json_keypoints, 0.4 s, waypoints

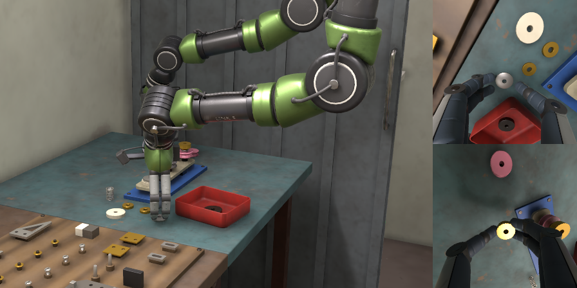R 649 -146 58, -16 5 -99, -95 28 17, 19, tips 0 -19 144, 12 17 144, -12 18 145. L 489 170 28, 0 0 -100, 52 -86 0, 33, tips 0 26 145, 12 -25 147, -12 -24 147. Base. Camera -99 1277 560, 37 -88 -30, -92 -39 2
{"right": {"points": [668.3, -152.1, 176.3, 667.0, -151.8, 54.7, 630.2, -141.0, 61.4], "thumb": [0.0, -18.8, 143.8], "index": [11.5, 16.9, 144.3], "middle": [-11.5, 17.6, 144.9]}, "left": {"points": [489.1, 170.0, 147.9, 503.0, 147.3, 27.9, 475.4, 192.9, 28.0], "thumb": [0.0, 25.8, 145.4], "index": [11.5, -24.8, 146.9], "middle": [-11.5, -24.4, 146.6]}, "base": [0.0, 0.0, 0.000]}

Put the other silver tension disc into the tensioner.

{"right": {"points": [668.0, -152.1, 176.7, 659.7, -149.6, 56.4, 637.0, -143.0, 60.5], "thumb": [0.0, 7.5, 131.6], "index": [11.5, -4.2, 134.3], "middle": [-11.5, -5.8, 134.4]}, "left": {"points": [488.9, 170.5, 140.7, 502.3, 148.7, 20.7, 475.7, 192.6, 20.7], "thumb": [0.0, 23.8, 145.4], "index": [11.5, -22.2, 146.9], "middle": [-11.5, -22.4, 146.6]}, "base": [0.1, 0.1, 0.000]}
